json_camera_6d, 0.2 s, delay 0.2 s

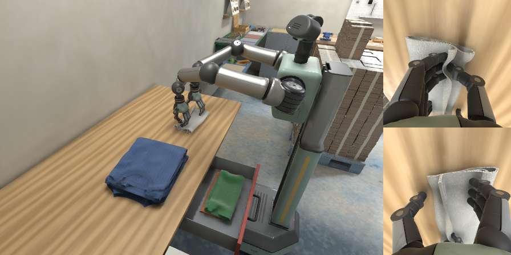R 20 -117 1528, 0 84 55, 91 22 -35, 86, tips 0 -53 145, 23 51 147, 0 51 147, -23 51 147. L -55 -27 1383, 10 86 50, -91 -13 40, 3, tips 0 8 143, 23 -7 145, 0 -13 147, -23 -5 144. Base. Camera 1635, 3 -83 -55
{"right": {"position": [0.020, -0.117, 1.528], "rotation": [0.418, -0.497, 0.760, 0.909, 0.224, -0.352], "gripper": 0.086, "thumb": [0.000, -0.053, 0.145], "index": [0.023, 0.051, 0.147], "middle": [0.000, 0.051, 0.147], "ring": [-0.023, 0.051, 0.147]}, "left": {"position": [-0.055, -0.027, 1.383], "rotation": [-0.409, 0.496, -0.766, -0.907, -0.132, 0.399], "gripper": 0.003, "thumb": [0.000, 0.008, 0.143], "index": [0.023, -0.007, 0.145], "middle": [0.000, -0.013, 0.147], "ring": [-0.023, -0.005, 0.144]}, "base": [0.000, 0.000, 0.000]}

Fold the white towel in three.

{"right": {"position": [0.019, -0.116, 1.528], "rotation": [0.417, -0.498, 0.761, 0.909, 0.227, -0.350], "gripper": 0.086, "thumb": [0.000, -0.053, 0.145], "index": [0.023, 0.051, 0.147], "middle": [0.000, 0.051, 0.148], "ring": [-0.023, 0.052, 0.147]}, "left": {"position": [-0.055, -0.027, 1.383], "rotation": [-0.409, 0.495, -0.766, -0.907, -0.132, 0.399], "gripper": 0.000, "thumb": [0.000, 0.000, 0.140], "index": [0.023, -0.004, 0.144], "middle": [0.000, -0.004, 0.144], "ring": [-0.023, -0.003, 0.144]}, "base": [0.000, 0.000, 0.000]}
